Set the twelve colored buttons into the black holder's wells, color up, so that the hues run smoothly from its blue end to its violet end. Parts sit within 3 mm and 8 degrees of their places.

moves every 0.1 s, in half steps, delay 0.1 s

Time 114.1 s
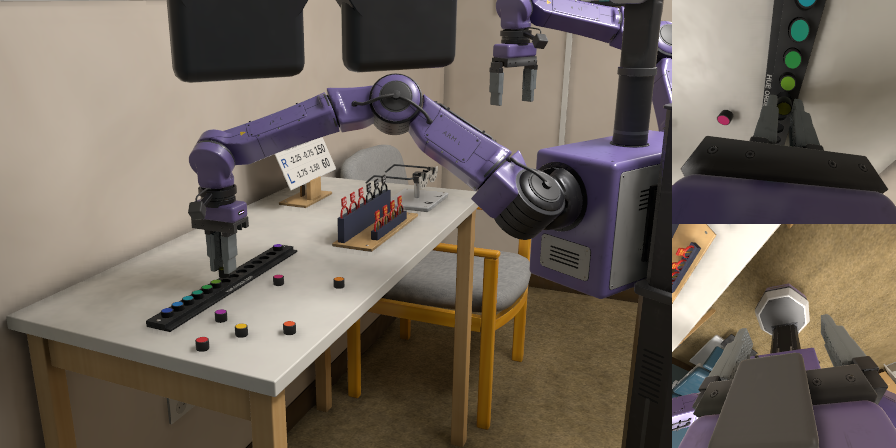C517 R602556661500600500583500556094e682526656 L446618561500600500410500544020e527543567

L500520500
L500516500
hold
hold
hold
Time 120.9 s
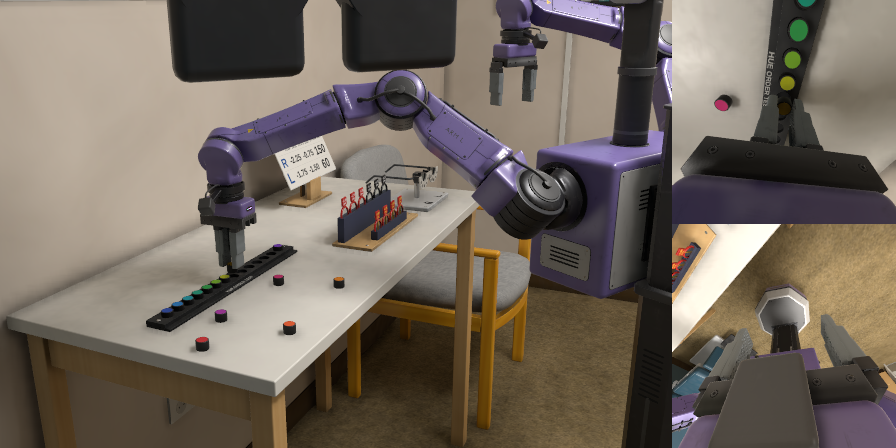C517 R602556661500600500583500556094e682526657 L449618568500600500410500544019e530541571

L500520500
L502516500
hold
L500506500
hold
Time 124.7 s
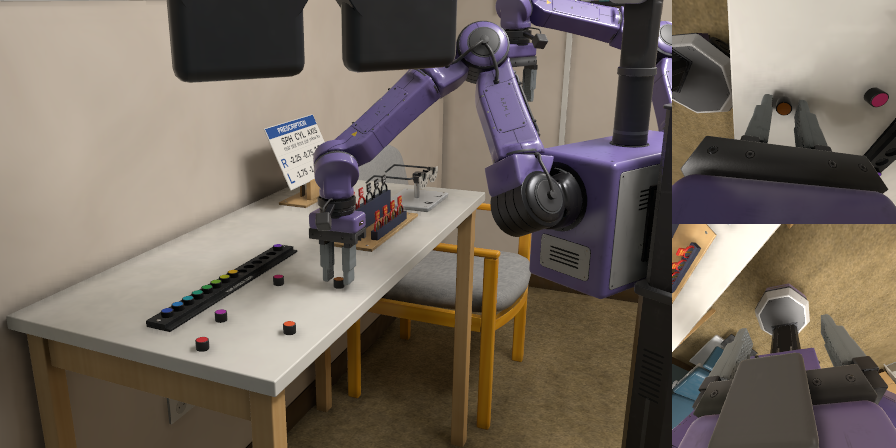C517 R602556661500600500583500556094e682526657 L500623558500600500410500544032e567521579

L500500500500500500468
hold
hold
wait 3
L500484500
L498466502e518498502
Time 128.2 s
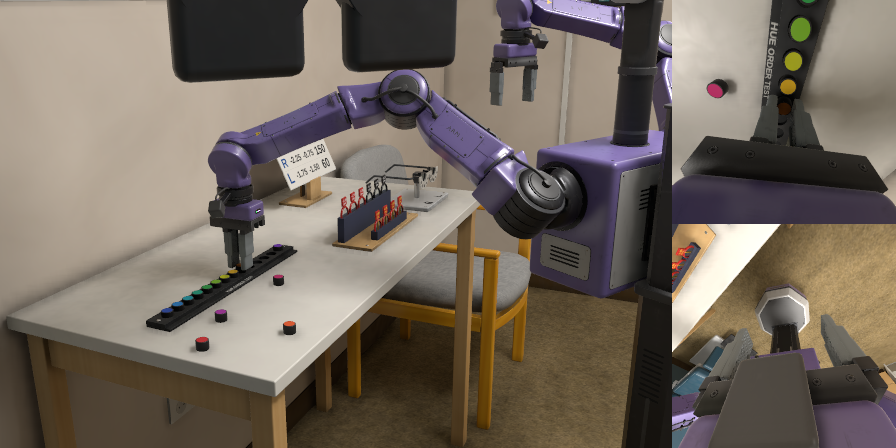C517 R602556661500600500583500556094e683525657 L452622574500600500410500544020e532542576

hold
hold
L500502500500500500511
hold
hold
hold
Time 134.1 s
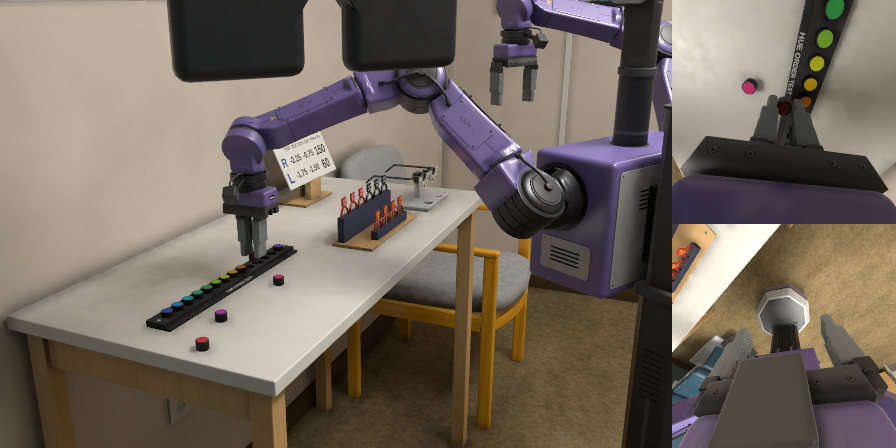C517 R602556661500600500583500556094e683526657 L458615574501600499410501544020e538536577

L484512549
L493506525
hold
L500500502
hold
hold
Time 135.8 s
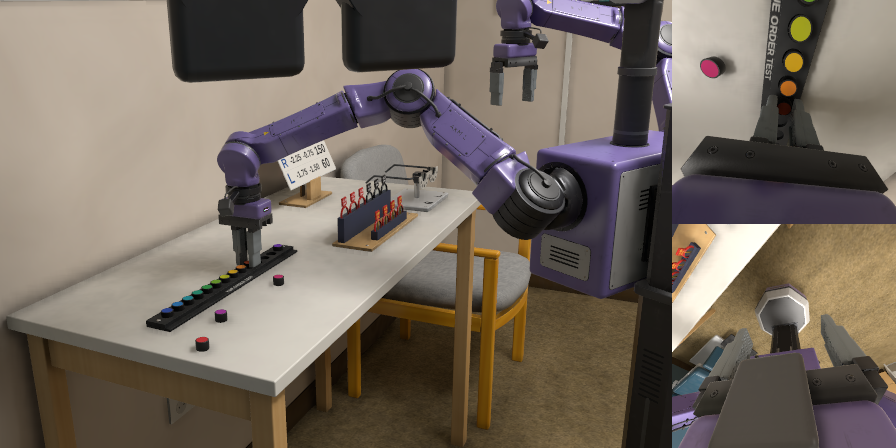C517 R602556661500600500583500556094e682526656 L455622580500600500410500544020e535541579

hold
L500502500500500500511
hold
hold
hold
L502488500
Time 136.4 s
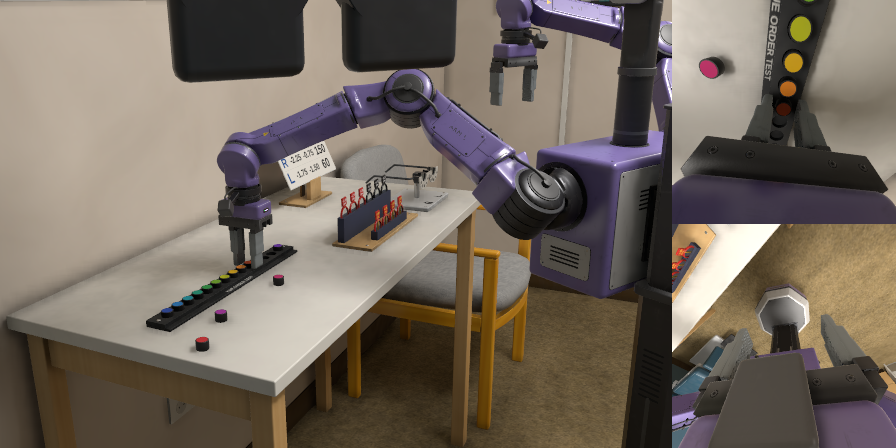C517 R602556661500600500583500556094e682526656 L455622580500600500410500544031e535541579

L500470498
L500452484
L497438457
L493444423500500500503
L489460388e491478455
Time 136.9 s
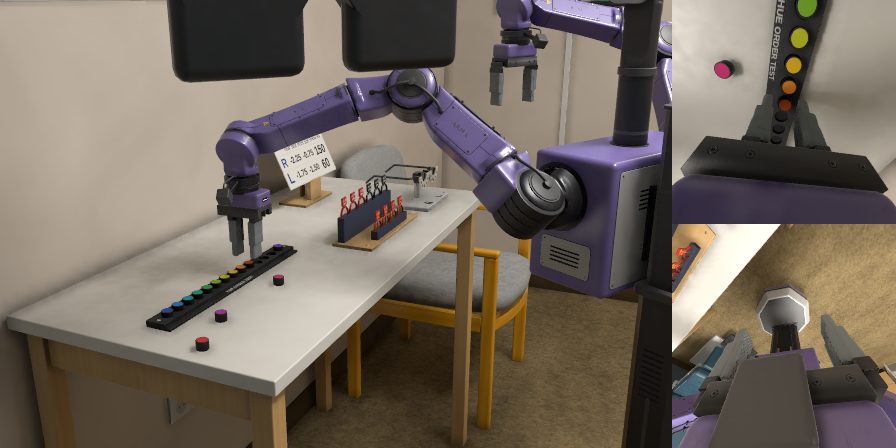C517 R602556661500600500583500556094e682526656 L455615577500600500410500544031e536539578

L487482366500500500504
L486494356
L487498352
L487500352
L487500352498500500503e469508432
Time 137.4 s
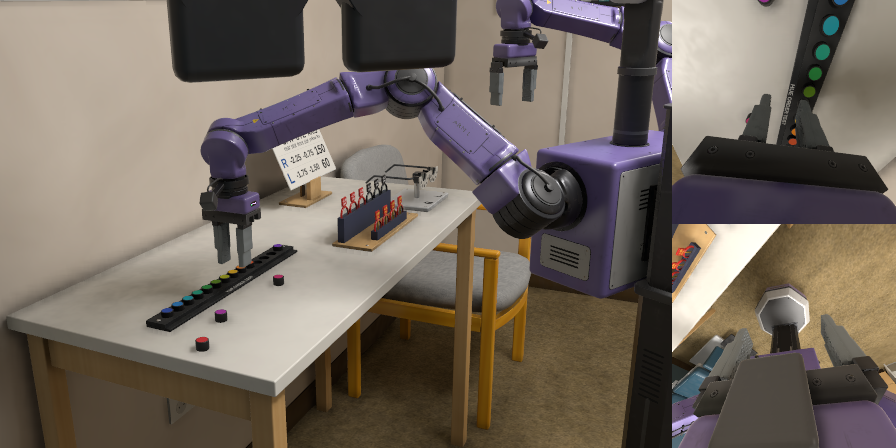C517 R602556661500600500583500556094e683526657 L452611550500600500410500544035e533535567

L487504352e468514430
L487508352e466520428
L487514352e467524422
L488520356e467530420
L488524360e467538420
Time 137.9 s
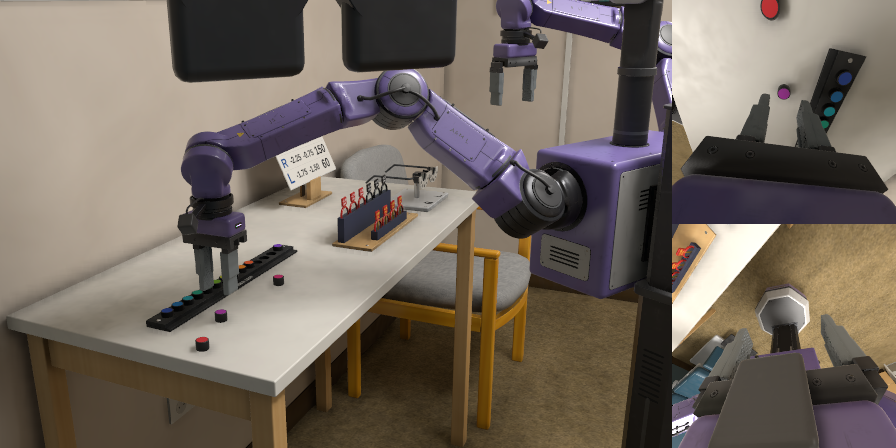C517 R602556661500600500583500556094e682526656 L450613521500600500410500544038e526538552

L490526376
L490524396
L494518427
hold
hold
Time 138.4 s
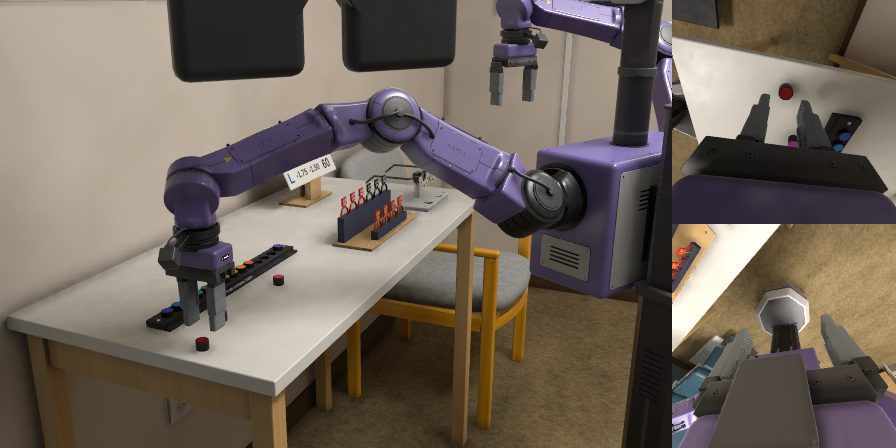C517 R602556661500600500583500556094e682526656 L448618498500600500410500544038e521545536

L500500496
hold
hold
L496516500
L492530499500500500494
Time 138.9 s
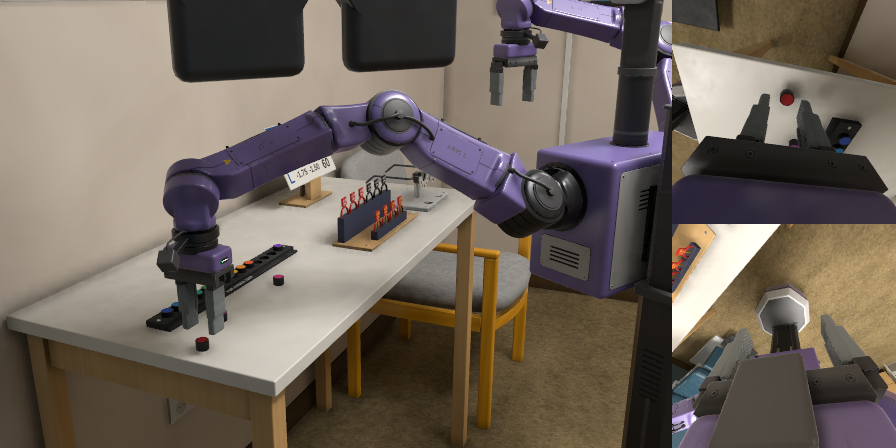C517 R602556661500600500583500556094e682526656 L448618498500600500410500544038e521546536

L492536499
L494530499
L496518500
L500508500
hold
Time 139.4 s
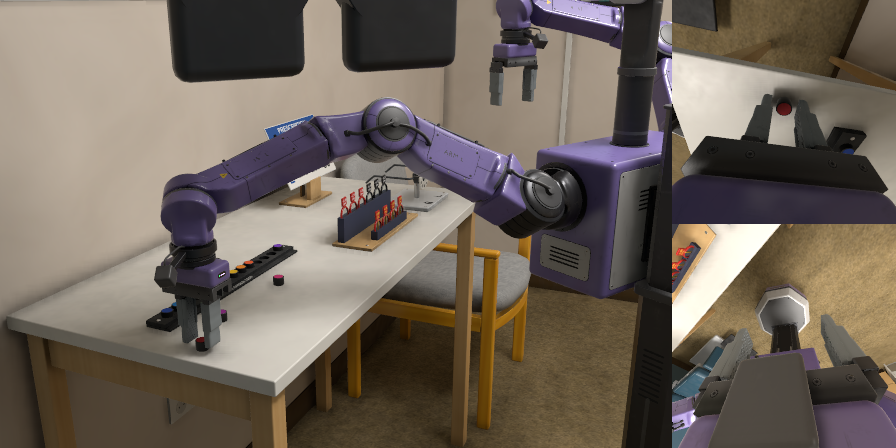C517 R602556661500600500583500556094e682526656 L447623498500600500410501544032e519548535

L500500500500500500468
hold
hold
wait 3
L500482500
L502462504
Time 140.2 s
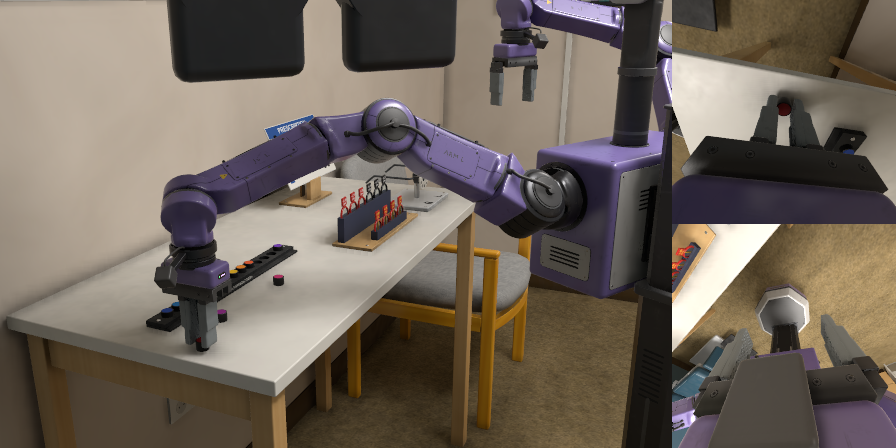C517 R602556661500600500583500556094e682526656 L447623498500600500410501544020e519549535

L504436521
L507424541
L513434578e524454553
L516454608e528454576
L519478631e530458588
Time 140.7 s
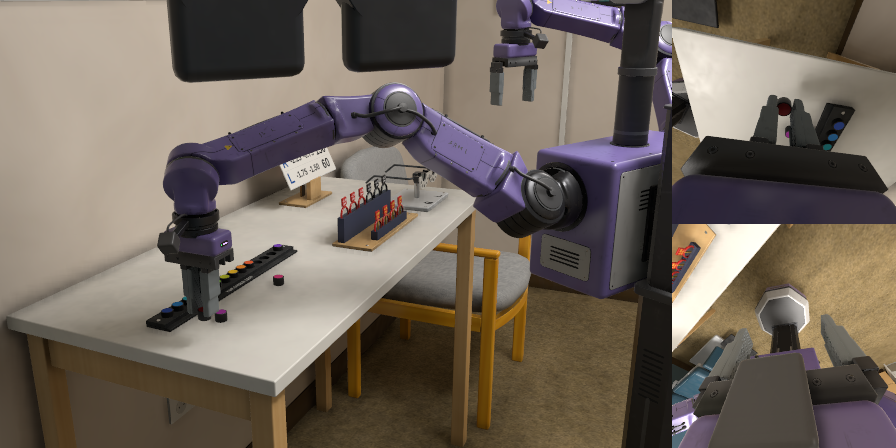C517 R602556661500600500583500556094e682526656 L448611507500600500410500544020e523541542

L520492641e532464588
L522498643e535472584
L522500643e535478582
L522500643e535484579
L522500643e534488574
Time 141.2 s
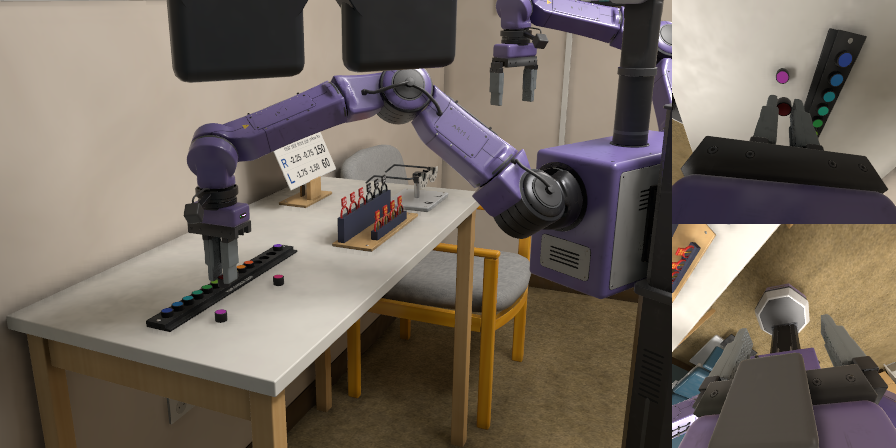C517 R602556661500600500583500556094e682526656 L451610533500600499410500544020e529536556

L522502643e534492570
L522506643e533498566
L522512643e529504564
L520518641e527510561
L521524637e524516557
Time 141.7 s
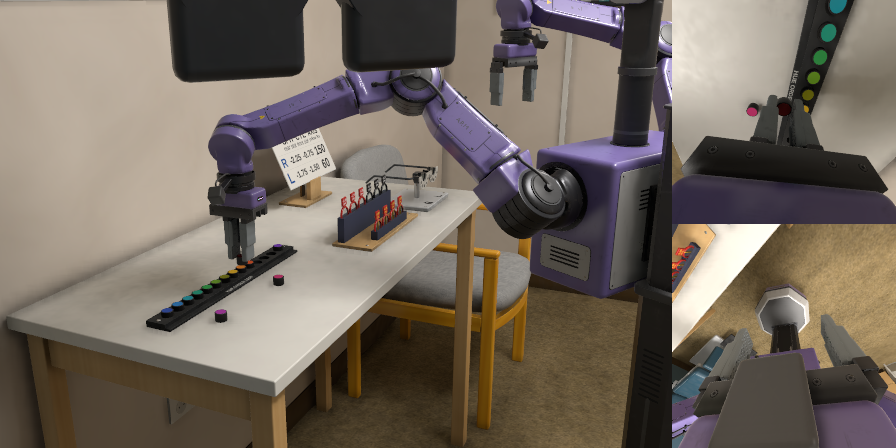C517 R602556661500600500583500556094e682526657 L455611561500600499410500544020e535535570

L520526629e520518553
L516524610e515518544
L512518588502500500500e510516533
L508510555
L505506527
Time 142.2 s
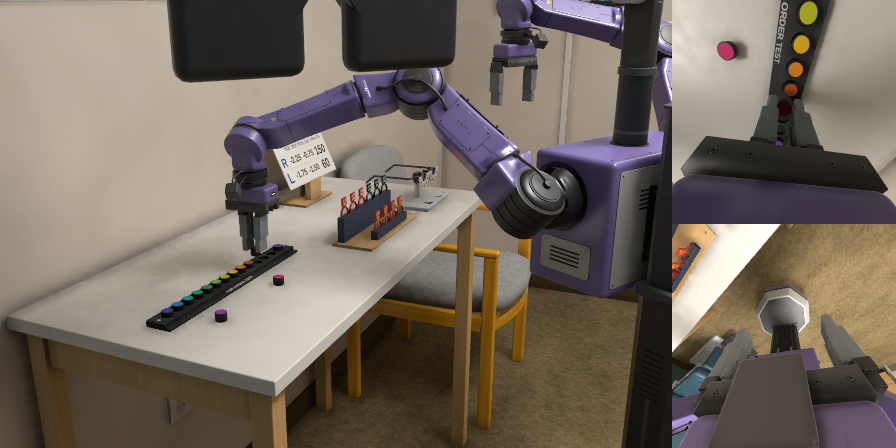C517 R602556661500600500583500556094e682526656 L459616585500600499410500544020e539538582

hold
hold
hold
L496502500
L494504499
L494514499
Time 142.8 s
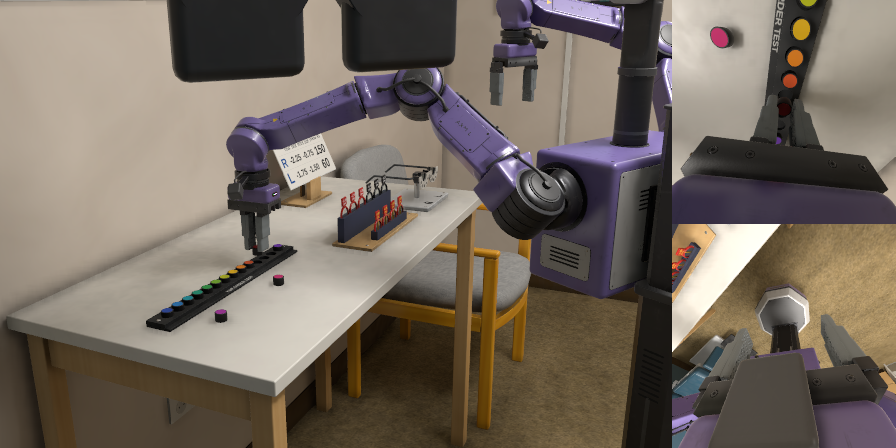C517 R602556661500600500583500556094e682526656 L459616586500600500410500544020e539539582

L496524500
L500528500
L500528498
L500522498
L500516500
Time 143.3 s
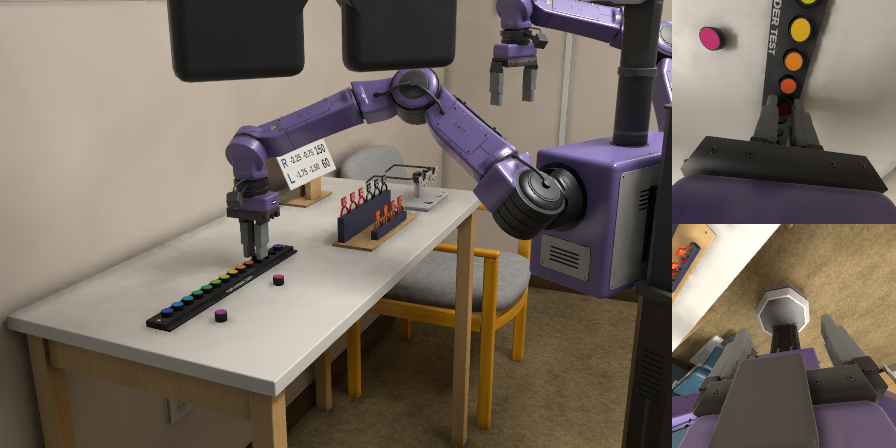C517 R602556661500600500583500556094e682526656 L458621586500600500410500544020e538540582

hold
hold
hold
L500502500500500500511
hold
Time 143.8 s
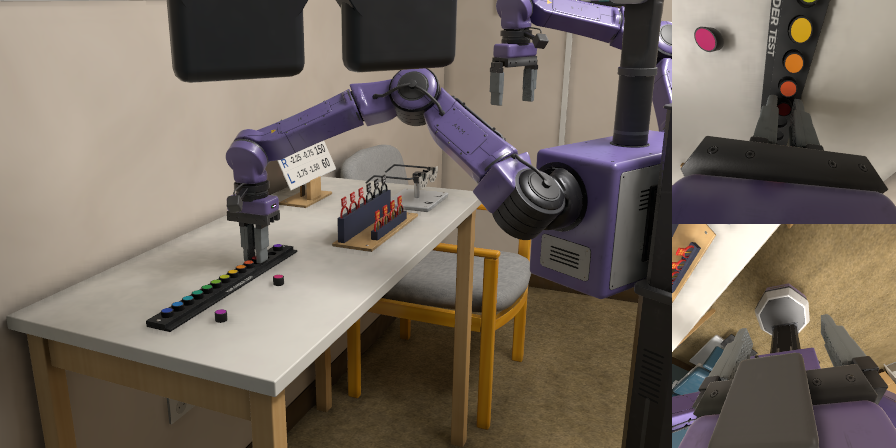C517 R602556661500600500583500556094e682526656 L458622586500600500410500544031e538541582

hold
hold
L502488498
L502470496
L512458479500500500504
L530456449e531460489
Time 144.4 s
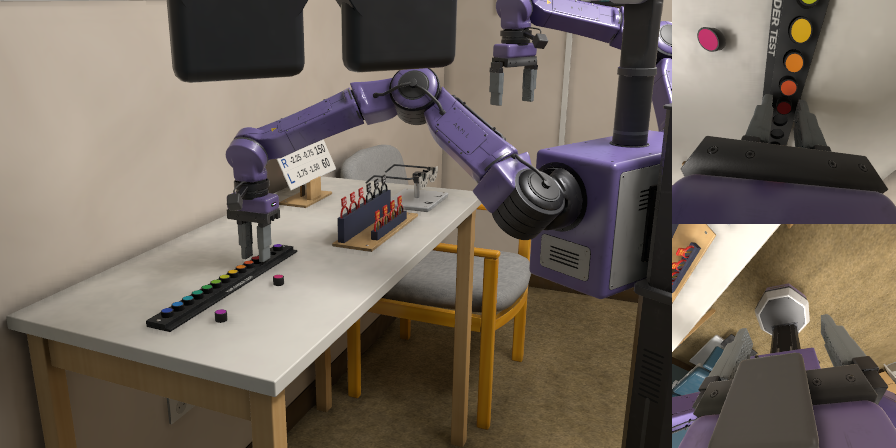C517 R602556661500600500583500556094e682526656 L458619586500600500410500544032e539539582

L549468419500500500506e542452487
L562484398e546450485
L562500396e538458480
L555512410e528468483
L540514434
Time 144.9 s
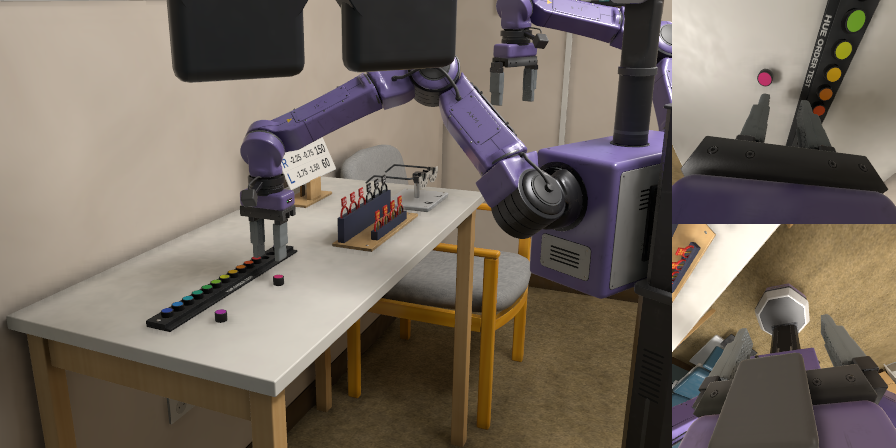C517 R602556661500600500583500556094e682526657 L468616570500600500410499544038e545532579

L522510462
hold
hold
hold
hold
L498516500
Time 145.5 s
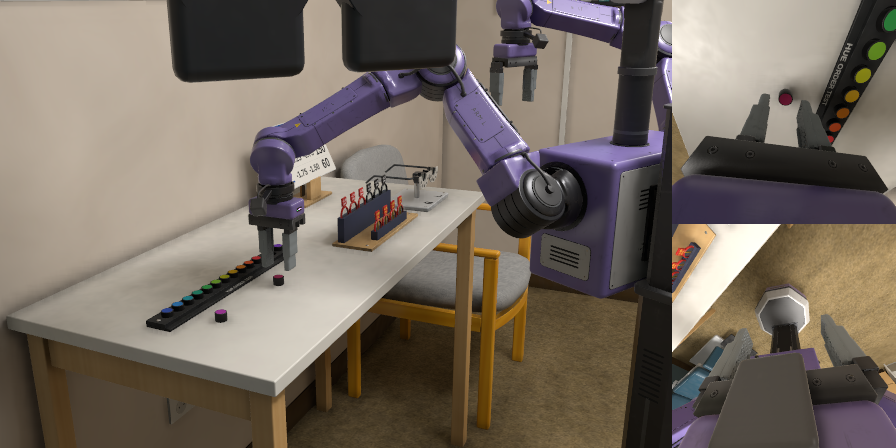C517 R602556661500600500583500556094e682526657 L472617563500600500410500544038e547529577

L496532498500500500494
L496538498
L496532500
L500520500
hold
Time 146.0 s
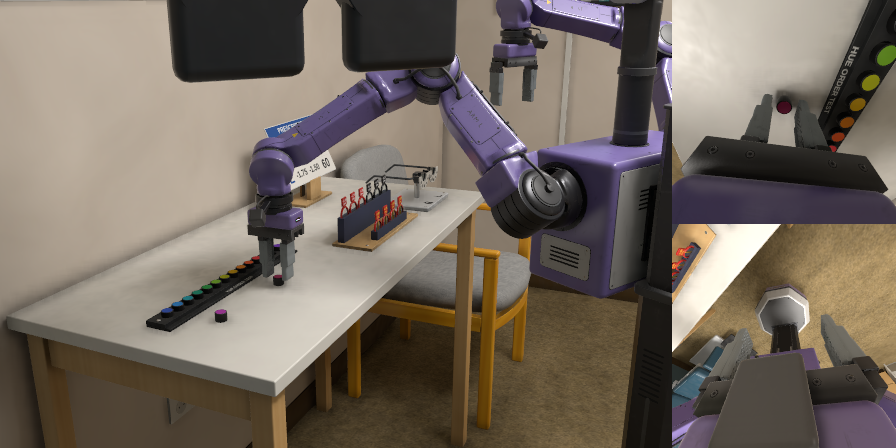C517 R602556661500600500583500556094e683526657 L471623563500600500410500544032e545530578

hold
L500500500500500500468
hold
hold
hold
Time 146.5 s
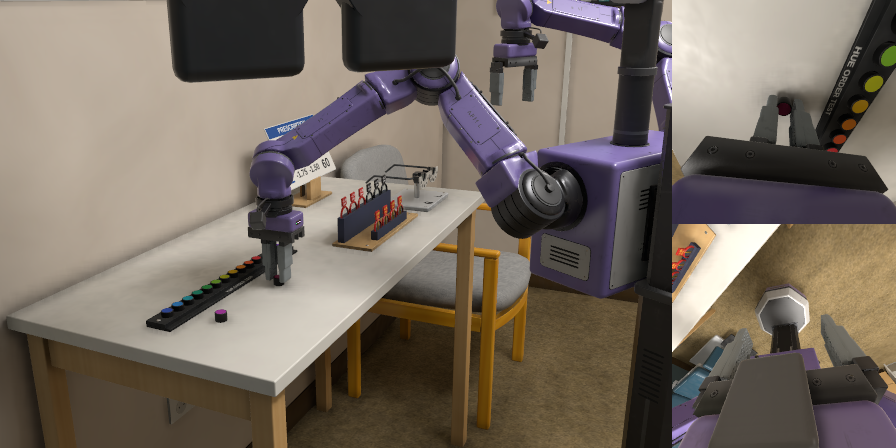C517 R602556661500600500583500556094e683526657 L471624563500600500410500544020e545531578

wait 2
L500482500
L500466504
L493446523e516492504
L487440547e515498512
L475452580e504510521
L468472603e493522525
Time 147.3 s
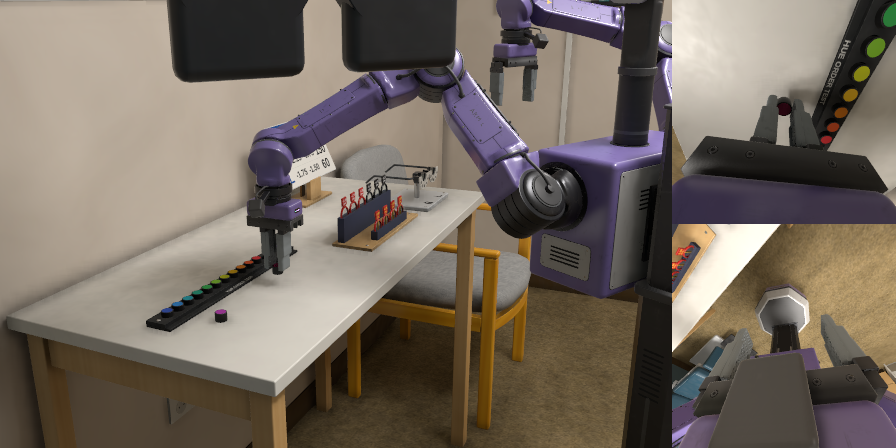C517 R602556661500600500583500556094e682526657 L470616567500600500410500544020e547530579

L465496615e481534528
L465508613e477540528
L471514597e475538523
L477516578e478532518
L486512549e485522512
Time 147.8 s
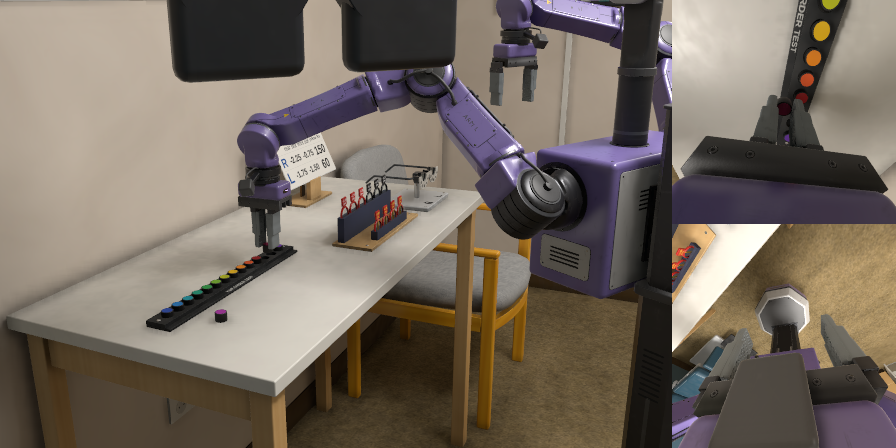C517 R602556661500600500583500556094e682526656 L463615588500600499410501544020e543537584

hold
hold
hold
hold
L498512500
L494526499
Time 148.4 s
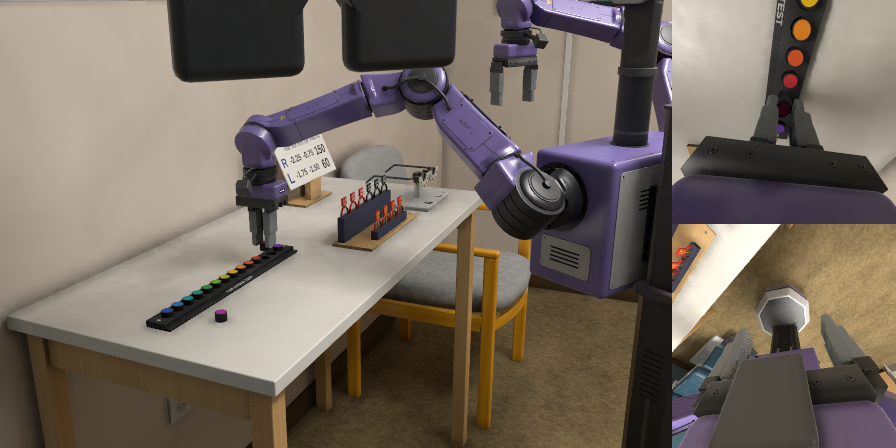C517 R602556661500600500583500556094e682526656 L462616593500600500410500544020e542538585

L494534499
L496530500
L498522500
L500514500
hold
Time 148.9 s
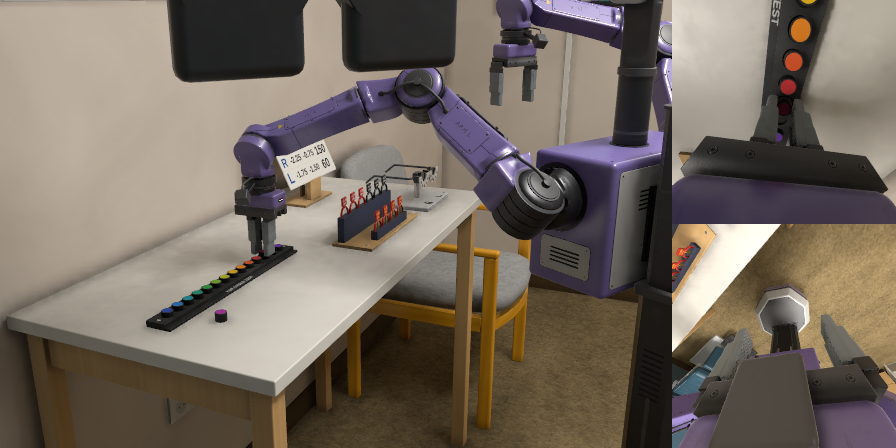C517 R602556661500600500583500556094e682526656 L461622593500600500410500544020e541541585

hold
L500502500
hold
hold
L500500500500500500511
hold
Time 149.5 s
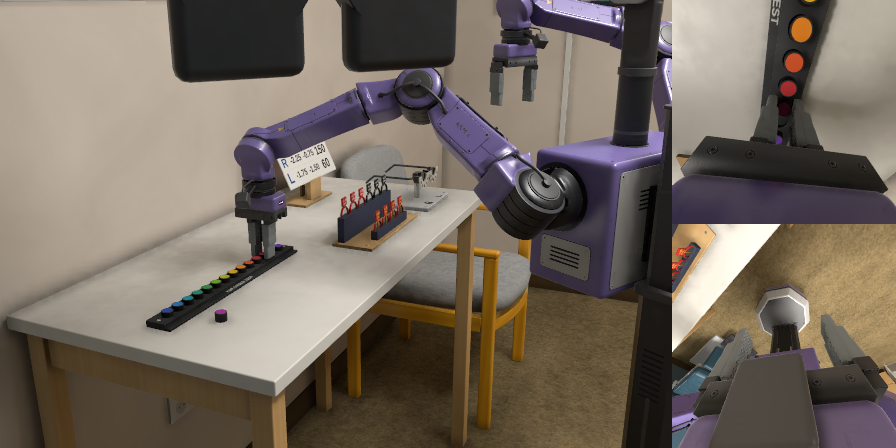C517 R602556661500600500583500556094e682526656 L461622593500600500410500544020e540541585

hold
hold
L500490498
L500472498
L498454484
L495442457500500500503
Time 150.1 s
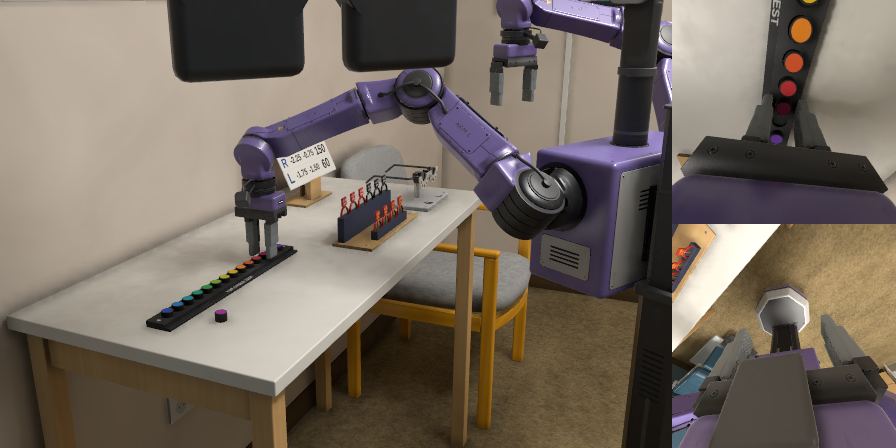C517 R602556661500600500583500556094e682526656 L461621592500600500410500544031e541540585

L489446422e498474468
L484464390e489478458
L479482369e479484453
L478496359e472486446
L478500357500500500503e468490442
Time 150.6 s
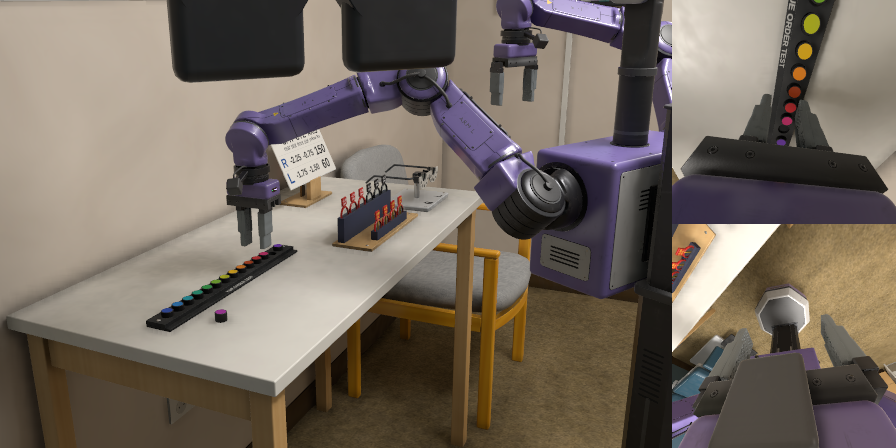C517 R602556661500600500583500556094e682526656 L458612575500600500410500544034e539535576

L478500357e467494440
L478504357e465502438
L478508357e463506435
L478516359e461512433
L479522363e459518433
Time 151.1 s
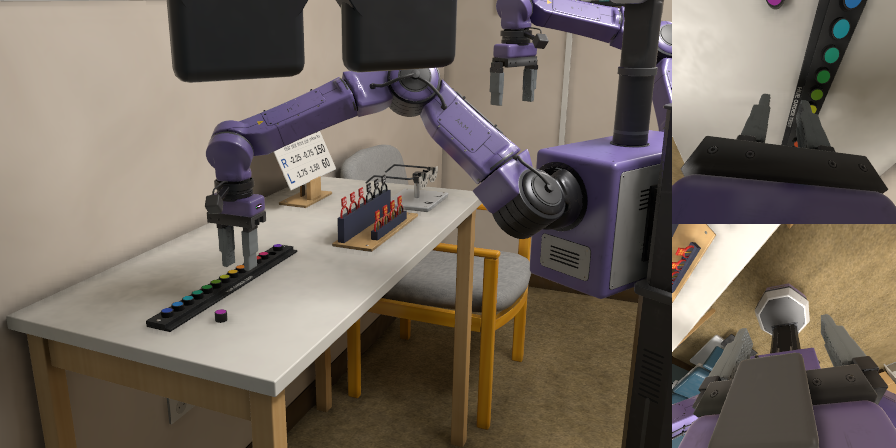C517 R602556661500600500583500556094e683526657 L455613549500600501410500544037e533535566

L482524377
L485522400
L490516430
L495510459
hold
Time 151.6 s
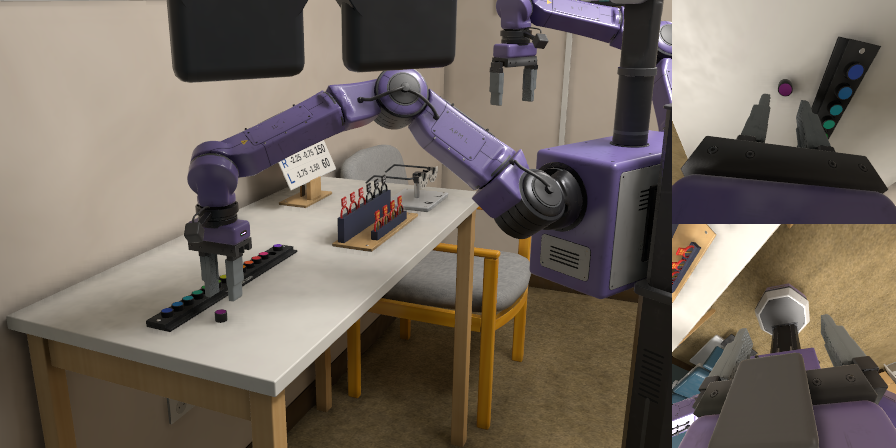C517 R602556661500600500583500556094e682526656 L451617525500600501410500544037e526538553

hold
hold
hold
L498516502
L494530501500500500495
L494536501
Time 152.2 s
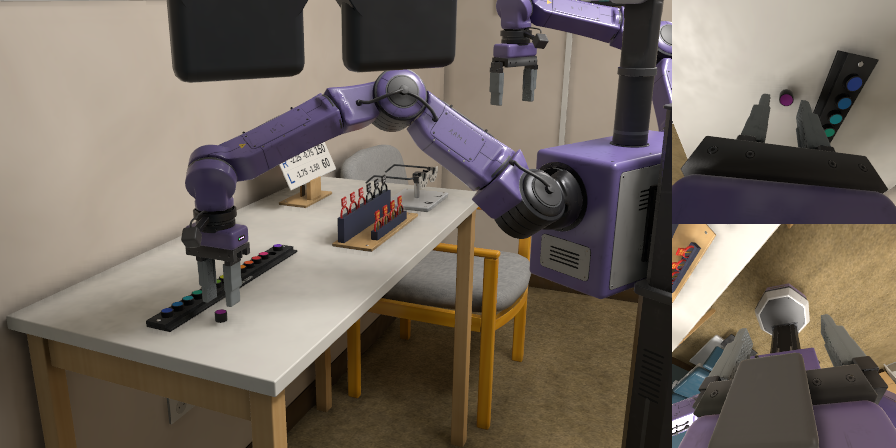C517 R602556661500600500583500556094e682526656 L451618524500600500410500544037e526539553

L496532500
hold
hold
hold
L500500500500500500468
